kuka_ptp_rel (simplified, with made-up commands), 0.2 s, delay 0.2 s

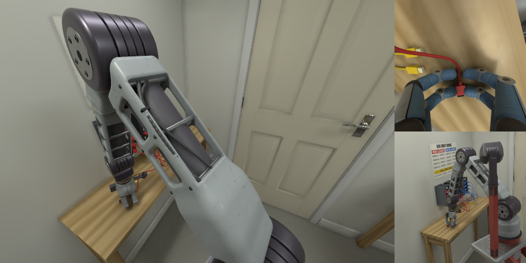R joints -12 39 120 7 11 -170, 783 115 823, 18 6 -98, -98 9 -17, 10, tips 18 -13 130, 18 13 131, -18 14 131, -18 -14 131. Torso joints 419. Base. Camera 276 132 1414, 65 -56 -51, -65 -76 0

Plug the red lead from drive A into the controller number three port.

GRIP(0.0)
SET_thumb({thumb_x 0.0, thumb_y 1.7, thumb_z 0.0})
SET_index({index_x 0.0, index_y -2.2, index_z 0.1})
SET_middle({middle_x 0.0, middle_y 0.9, middle_z 1.5})
SET_ring({ring_x 0.0, ring_y -0.1, ring_z 1.0})
